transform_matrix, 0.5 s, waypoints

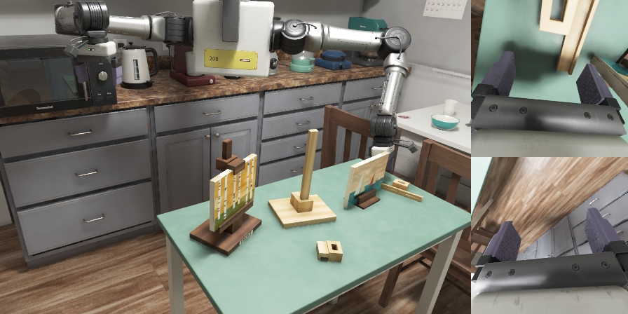R 510 -330 395, 0 0 -100, 0 -100 0, 94. L 257 607 51, 12 18 -98, 84 -55 0, 89. Base. Camera 1500 172 654, -90 -9 -43, -11 99 4
right matrix: 1.000 0.000 0.000 0.510 0.000 -1.000 -0.001 -0.330 0.000 0.001 -1.000 0.395; gripper: 0.094
left matrix: 0.534 0.837 0.118 0.257 0.819 -0.547 0.175 0.607 0.211 0.003 -0.977 0.051; gripper: 0.089
base: 0.000 0.000 0.000

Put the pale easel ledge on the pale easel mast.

left matrix: 0.534 0.837 0.118 0.268 0.819 -0.547 0.175 0.623 0.211 0.003 -0.977 0.017
